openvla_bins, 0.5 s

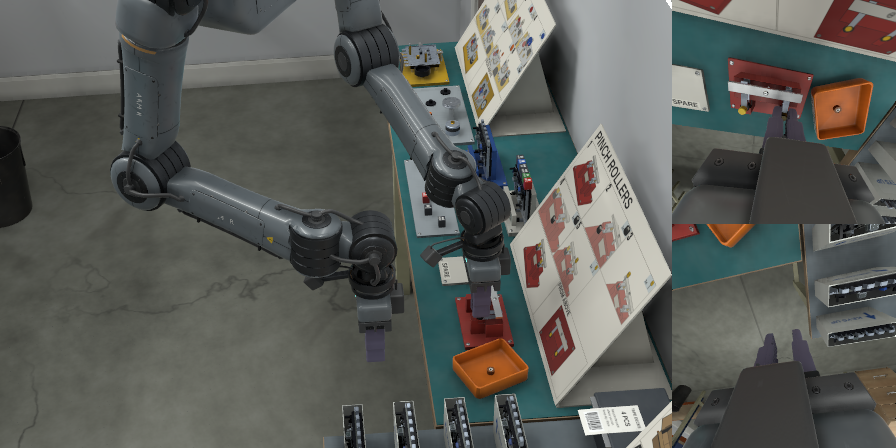R 60 190 1638, 5 80 60, 4 60 -80, 25. L 246 141 1796, 6 80 60, 4 60 -80, 8. Base. Camera 1271, -6 -80 -60

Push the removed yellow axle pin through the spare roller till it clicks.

128 128 128 128 128 128 67 128 127 127 128 128 128 69 128 128 128
